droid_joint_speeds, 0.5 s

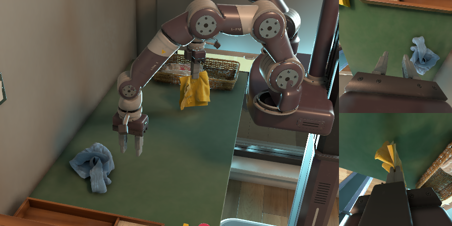R joints 14 41 5 123 8 12 -54, 381 -259 945, -1 3 -100, 55 -84 -3, 4. L joints 18 26 49 66 0 39 -114, 470 322 962, 0 0 -100, 100 -9 0, 39. Torso joints 801. Base. Camera 127 1312 1744, 19 -83 -53, -97 -24 2

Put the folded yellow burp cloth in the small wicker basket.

[0.44, 0.00, 0.03, -0.03, 0.12, 0.03, -0.05, 0.93, 0.00, 0.00, 0.00, 0.00, 0.00, 0.00, 0.00, 0.58, 0.000, 0.000, 0.000, 0.000]
